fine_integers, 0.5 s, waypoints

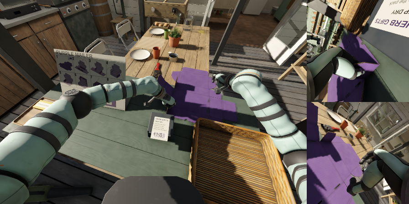R 576 -320 151, 22 -3 -97, 97 3 22, 28, tips 13 11 90, 13 67 91, 5 37 63. L 525 -87 49, 24 -7 -97, 25 97 0, 0, tips 12 -33 104, 18 -42 106, 3 -44 105. Base. Head 0 45. Camera 132 -2 578, 63 0 -78, 0 -100 0
57619,-31990,15141,20615,21162,2013,2803,1284,1133,9039,1297,6741,9127,502,3651,6254,52498,-8745,4855,3606,28733,-521,0,1250,-3338,10386,1755,-4228,10550,299,-4425,10456,0,0,0,-9,7796

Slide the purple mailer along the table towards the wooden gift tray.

57619,-31982,15147,20462,21296,2009,2815,1275,1130,9029,1278,6744,9119,501,3724,6263,55374,-1682,4904,3665,28730,-503,0,1714,-6150,8865,1551,-2144,9476,365,-3585,9999,0,-1,-2,14,7792
